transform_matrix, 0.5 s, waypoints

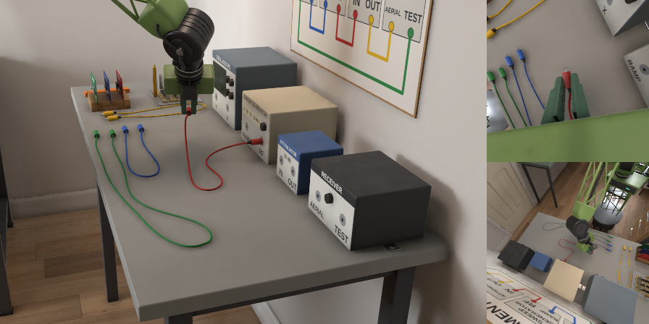R 971 276 880, -6 50 -87, 99 11 0, 12. Base. Camera 1084 -1071 1344, 1 92 -40, 100 -1 2
matrix: -0.096 0.994 -0.057 0.971 0.860 0.111 0.498 0.276 0.501 -0.001 -0.865 0.880; gripper: 0.012
base: 0.000 0.000 0.000

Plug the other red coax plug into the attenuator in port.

matrix: 0.220 0.966 0.134 1.003 0.837 -0.258 0.482 0.207 0.500 0.006 -0.866 0.899; gripper: 0.000
